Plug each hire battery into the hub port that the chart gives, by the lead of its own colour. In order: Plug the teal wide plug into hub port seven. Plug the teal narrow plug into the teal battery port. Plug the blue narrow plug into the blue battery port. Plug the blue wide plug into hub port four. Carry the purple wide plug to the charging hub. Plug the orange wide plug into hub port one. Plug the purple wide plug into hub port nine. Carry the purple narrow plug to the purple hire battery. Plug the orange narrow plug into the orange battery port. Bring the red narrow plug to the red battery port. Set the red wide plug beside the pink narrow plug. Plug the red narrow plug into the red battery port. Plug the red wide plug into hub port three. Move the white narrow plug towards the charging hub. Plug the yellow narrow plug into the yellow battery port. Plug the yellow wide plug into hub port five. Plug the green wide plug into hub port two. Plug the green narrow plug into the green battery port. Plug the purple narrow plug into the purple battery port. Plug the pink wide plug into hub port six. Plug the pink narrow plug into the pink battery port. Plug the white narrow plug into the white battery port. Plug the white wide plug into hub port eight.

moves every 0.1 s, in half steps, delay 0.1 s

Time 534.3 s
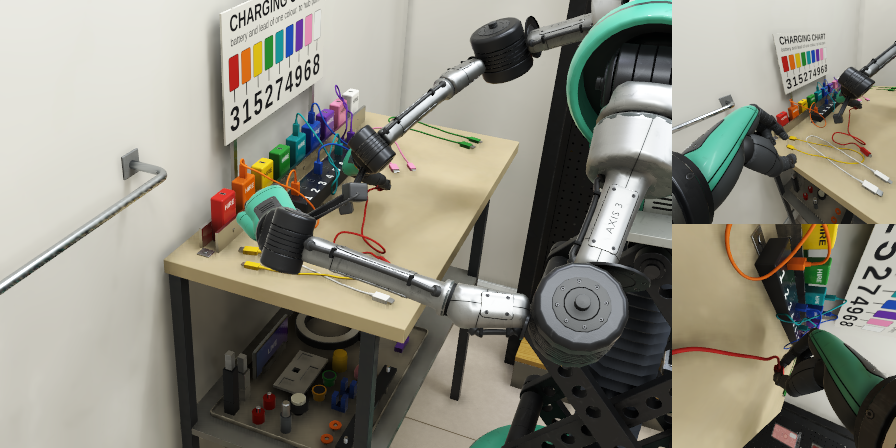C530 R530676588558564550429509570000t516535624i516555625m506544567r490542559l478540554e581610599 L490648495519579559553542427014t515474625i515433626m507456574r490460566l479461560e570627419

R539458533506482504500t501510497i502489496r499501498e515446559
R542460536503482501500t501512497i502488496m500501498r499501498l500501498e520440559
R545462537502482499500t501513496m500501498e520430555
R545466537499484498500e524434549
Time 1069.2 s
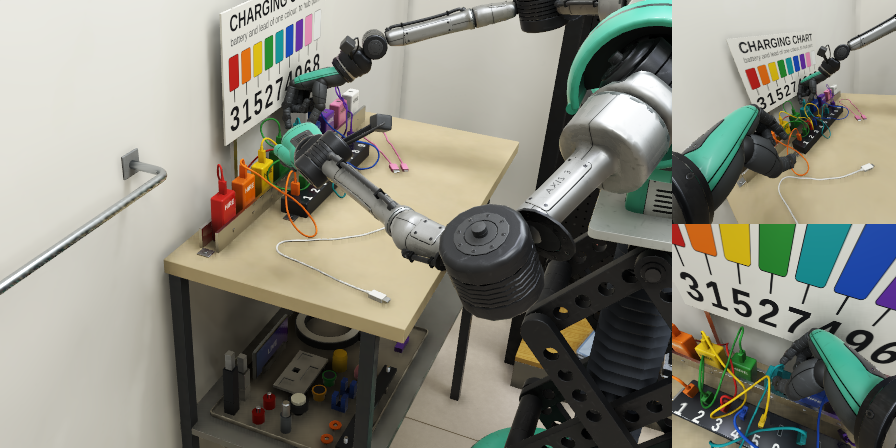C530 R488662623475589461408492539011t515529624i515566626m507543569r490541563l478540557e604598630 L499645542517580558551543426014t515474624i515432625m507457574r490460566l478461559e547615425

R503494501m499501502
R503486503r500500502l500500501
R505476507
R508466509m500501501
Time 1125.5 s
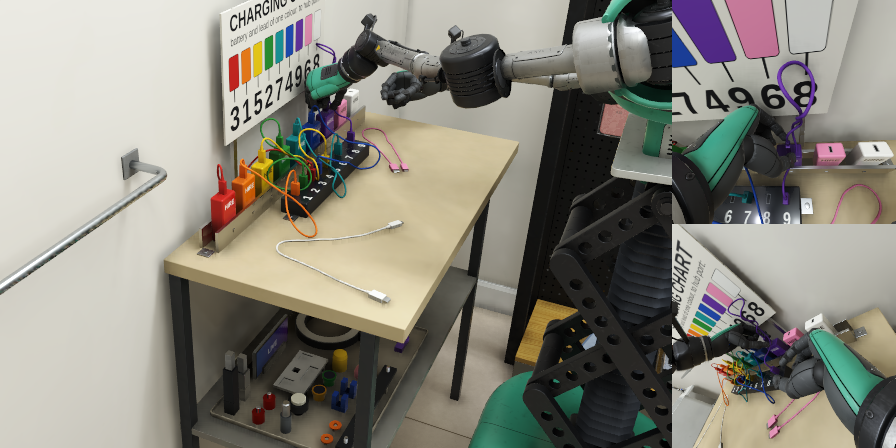C530 R539662668454518413413510548007t515531624i515563626m506544574r490540566l479539560e656642659 L501662654504588548600501491012t515472624i515434625m507456574r490460566l479462560e561606553

hold
hold
hold
hold
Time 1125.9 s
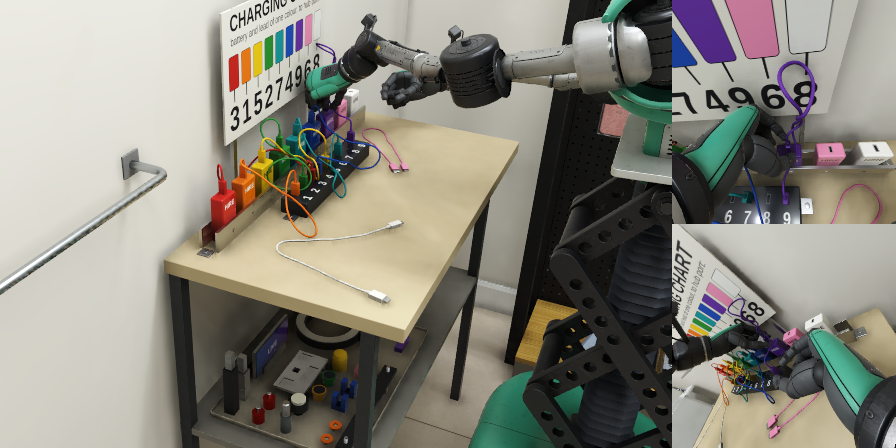C530 R539662668454518413413510548007t515531624i515563626m506544574r490540566l479539560e656642659 L501662654504588548600501491012t515472624i515434625m507456574r490460566l479461560e561606553

hold
hold
hold
hold
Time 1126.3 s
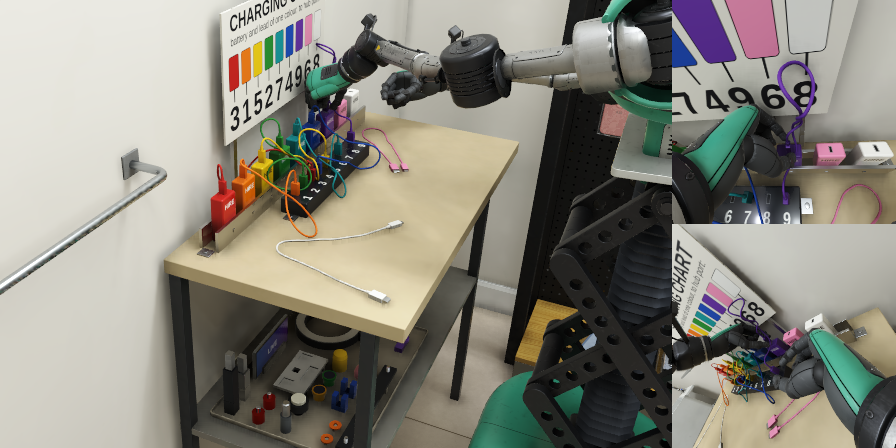C530 R539662668454518413413510548007t515531624i515563626m506544574r490540566l479539560e656642659 L501662654504588548600501491012t515472624i515434625m507456574r490460566l479461560e561606553

hold
hold
Ll499500500
hold
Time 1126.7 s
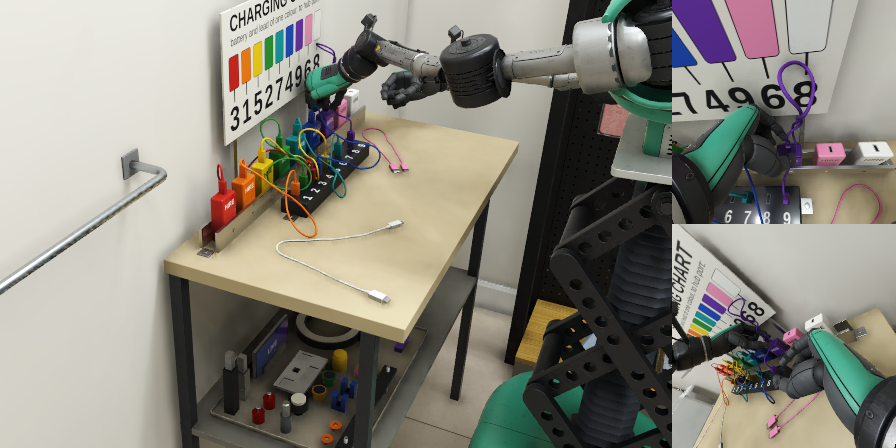C530 R539662668454518413413510548007t515531624i515563626m506544574r490540566l479539560e656642659 L501662654504588548600501491012t515472624i515434625m507456574r490460566l479461560e561606553

hold
hold
hold
Ll501500500
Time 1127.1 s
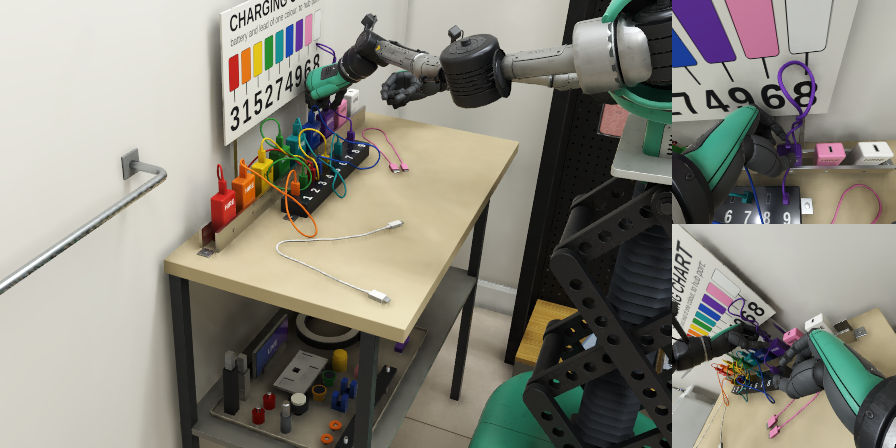C530 R539662668454518413413510548007t515531624i515563626m506544574r490540566l479539560e656642659 L501662654504588548600501491012t515472624i515434625m507456574r490460566l478461560e561606553

hold
hold
hold
hold
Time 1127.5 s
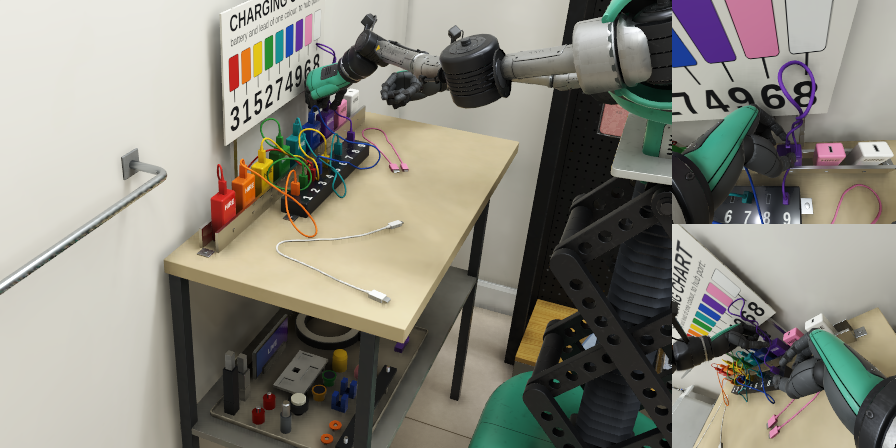C530 R539662668454518413413510548007t515531624i515563626m506544574r490540566l479539560e656642659 L501662654504588548600501491012t515472624i515434625m507456574r490460566l479461560e561606553

Ll500501500
hold
hold
hold
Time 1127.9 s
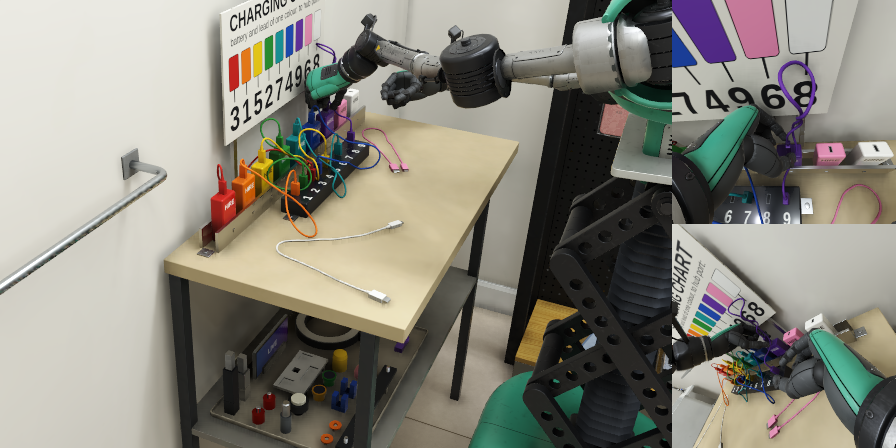C530 R539662668454518413413510548007t515531624i515563626m506544574r490540566l479539560e656642659 L501662654504588548600501491012t515472624i515434625m507456574r490460566l479461560e561606553

Ll500500499
hold
hold
Ll501499500
hold
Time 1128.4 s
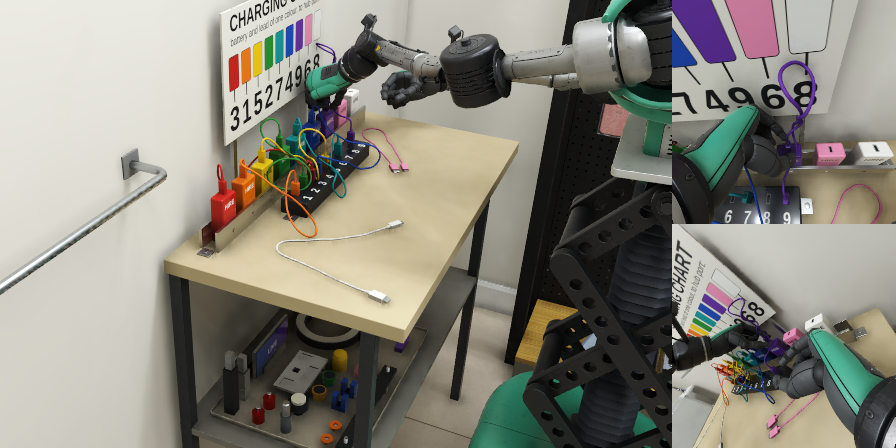C530 R539662668454518413413510548007t515531624i515563626m506544574r490540566l479539560e656642659 L501662654504588548600501491012t515472624i515434625m507456574r490460566l479462559e561606553

hold
hold
Ll500500501
hold
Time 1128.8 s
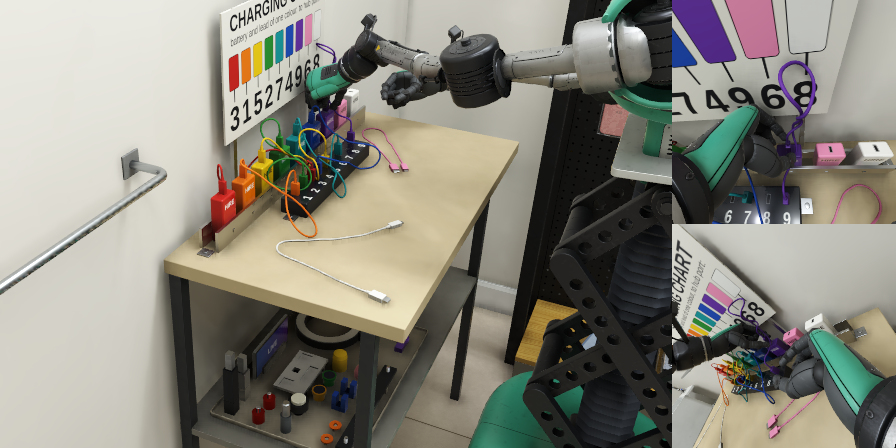C530 R539662668454518413413510548007t515531624i515563626m506544574r490540566l479539560e656642659 L501662654504588548600501491012t515472624i515434625m507456574r490460566l479461559e561606553

hold
hold
hold
hold
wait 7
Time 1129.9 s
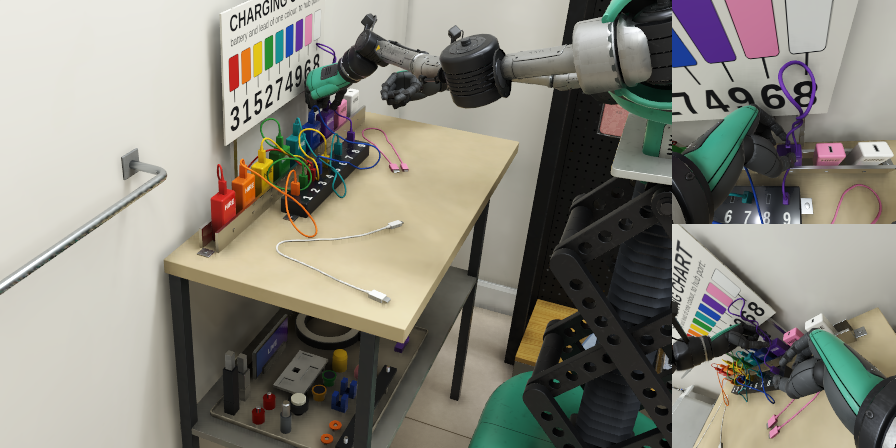C530 R539662668454518413413510548007t515531624i515563626m506544574r490540566l479539560e656642659 L501662654504588548600501491012t515472624i515434625m507456574r490460566l479461560e561606553

hold
hold
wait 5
Ll499500500
hold
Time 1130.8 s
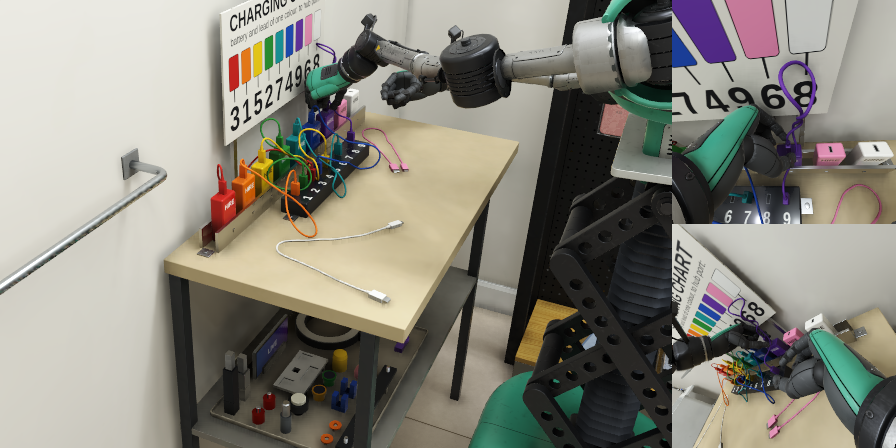C530 R539662668454518413413510548007t515531624i515563626m506544574r490540566l479539560e656642659 L501662654504588548600501491012t515472624i515434625m507456574r490460566l479461560e561606553

hold
hold
Ll501500500
hold
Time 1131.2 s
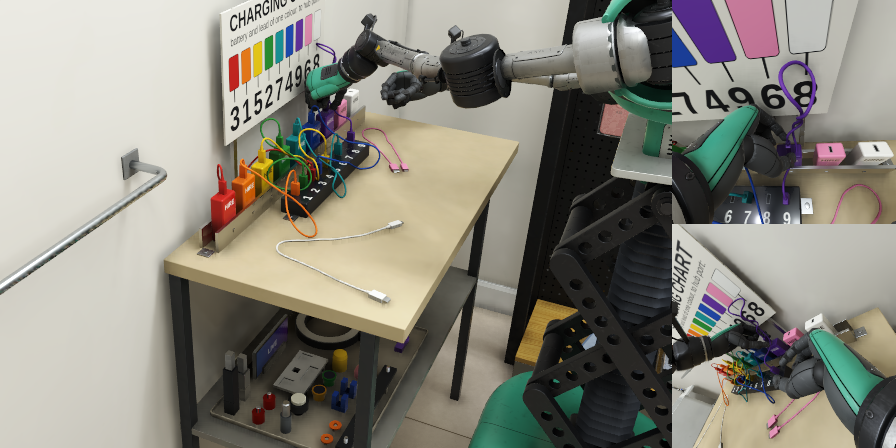C530 R539662668454518413413510548007t515531624i515563626m506544574r490540566l479539560e656642659 L501662654504588548600501491012t515472624i515434625m507456574r490460566l478461560e561606553

hold
hold
hold
hold
hold
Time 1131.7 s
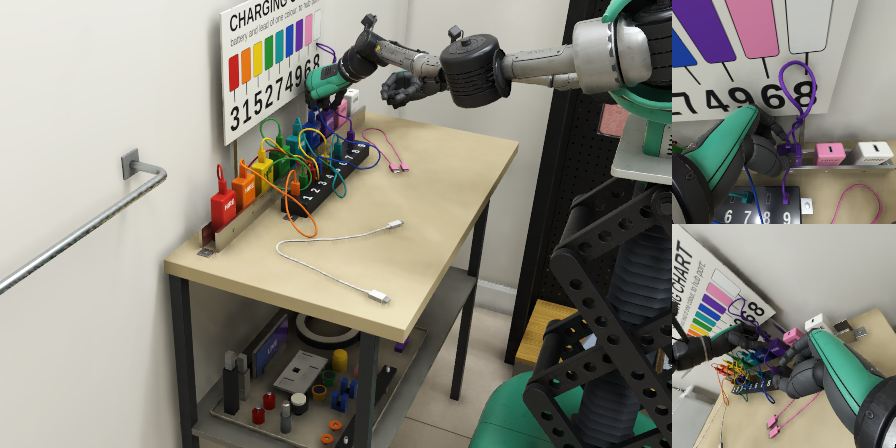C530 R539662668454518413413510548007t515531624i515563626m506544574r490540566l479539560e656642659 L501662654504588548600501491012t515472624i515434625m507456574r490460566l479461560e561606553

hold
hold
hold
hold
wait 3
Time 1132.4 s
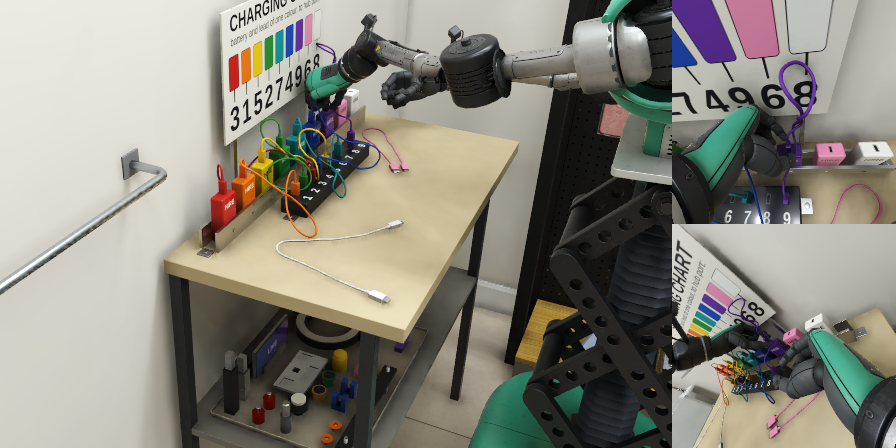C530 R539662668454518413413510548007t515531624i515563626m506544574r490540566l479539560e656642659 L501662654504588548600501491012t515472624i515434625m507456574r490460566l479461560e561606553

hold
hold
Ll501501500
hold
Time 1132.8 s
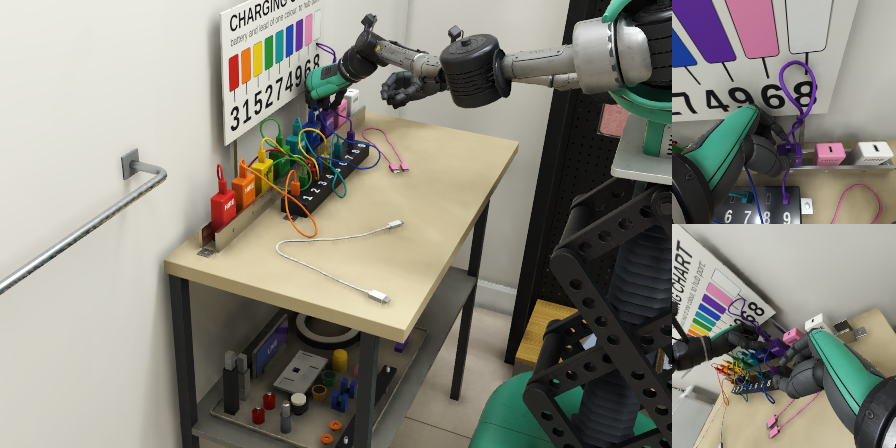C530 R539662668454518413413510548007t515531624i515563626m506544574r490540566l479539560e656642659 L501662654504588548600501491012t515472624i515434625m507456574r490460566l479461560e561606553

hold
hold
hold
Ll500499500
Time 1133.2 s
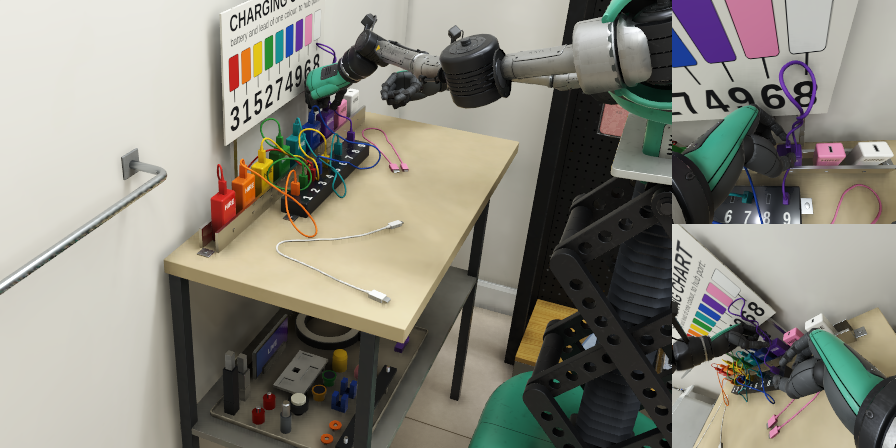C530 R539662668454518413413510548007t515531624i515563626m506544574r490540566l479539560e656642659 L501662654504588548600501491012t515472624i515434625m507456574r490460566l479462560e561606553

hold
hold
hold
hold
hold
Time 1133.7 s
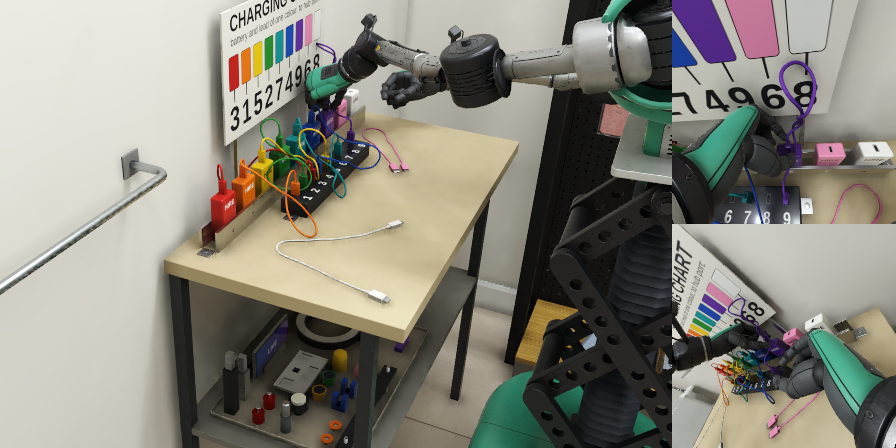C530 R539662668454518413413510548007t515531624i515563626m506544574r490540566l479539560e656642659 L501662654504588548600501491012t515472624i515434625m507456574r490460566l479461560e561606553

hold
hold
hold
hold
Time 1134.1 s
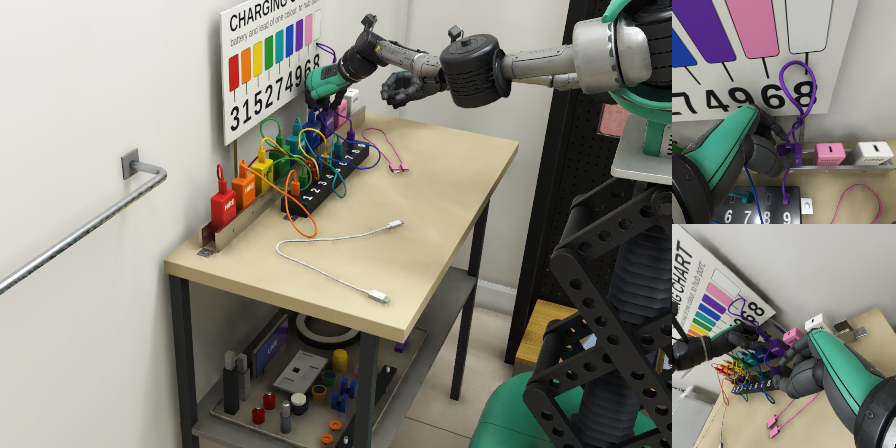C530 R539662668454518413413510548007t515531624i515563626m506544574r490540566l479539560e656642659 L501662654504588548600501491012t515472624i515434625m507456574r490460566l479461560e561606553

hold
hold
hold
hold
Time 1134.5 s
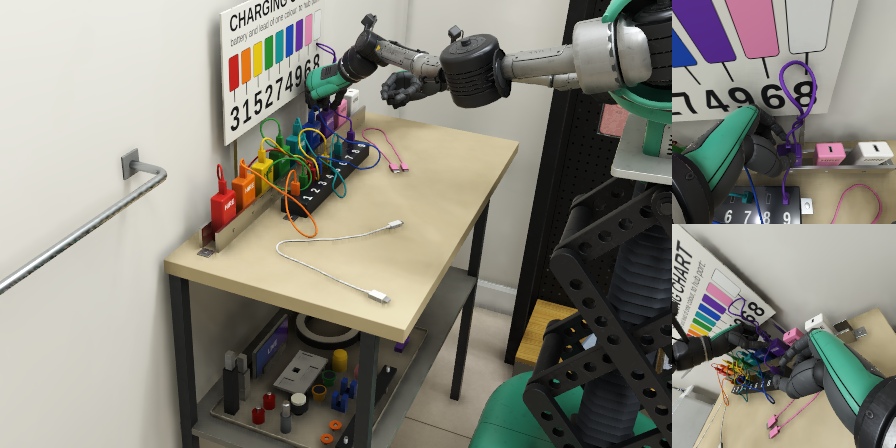C530 R539662668454518413413510548007t515531624i515563626m506544574r490540566l479539560e656642659 L501662654504588548600501491012t515472624i515434625m507456574r490460566l479461560e561606553

hold
hold
hold
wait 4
Ll501499501
